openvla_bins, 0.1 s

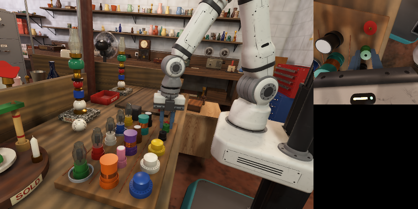R 36 79 626, -8 94 34, 100 7 3, 26. Camera 340, 9 -93 -35

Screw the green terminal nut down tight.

128 128 128 128 128 128 84
